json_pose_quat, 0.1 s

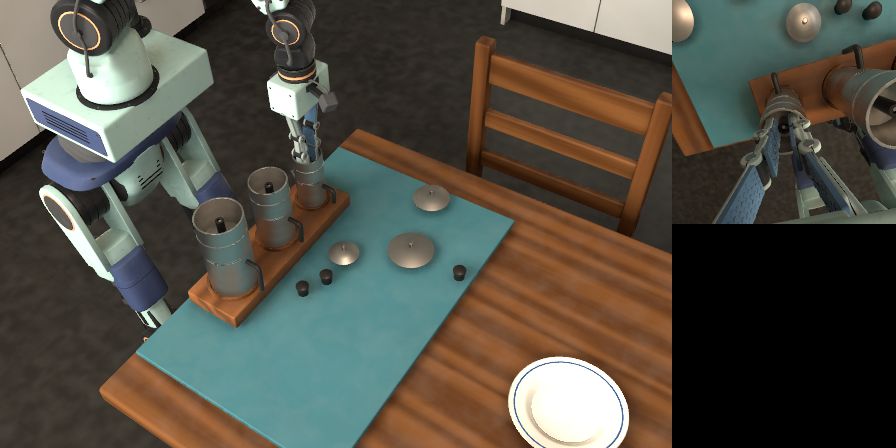R 348 126 159, 0 0 -100, -1 -100 0, 13. Base. Camera 1032 -655 1090, -43 53 -74, 82 57 -7
{"arm": {"position": [0.348, 0.126, 0.159], "rotation": [0.001, 1.000, -0.003, 0.000], "gripper": 0.013}, "base": [0.000, 0.000, 0.000]}

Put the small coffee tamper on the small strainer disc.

{"arm": {"gripper": 0.028}}
